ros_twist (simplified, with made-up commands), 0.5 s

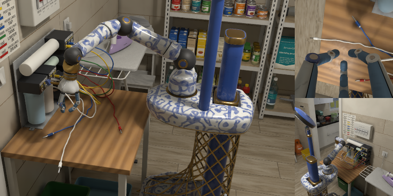R 550 332 183, 13 12 -98, -26 -95 -15, 24, tips 0 -20 146, 17 10 147, -17 10 146. Base. Camera -39 1747 1075, 14 -87 -48, -98 -18 4

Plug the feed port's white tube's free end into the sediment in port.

twist: {linear: {x: -0.005, y: 0.043, z: -0.058}, angular: {x: -0.03, y: 0.11, z: -0.69}}
gripper: {position: 0.024}
thumb: {thumb_x: 0.000, thumb_y: 0.000, thumb_z: 0.000}
index: {index_x: 0.000, index_y: 0.000, index_z: 0.000}
middle: {middle_x: 0.000, middle_y: 0.000, middle_z: 0.000}
cmd_vel: {linear: {x: 0.000, y: 0.000}, angular: {z: 0.000}}
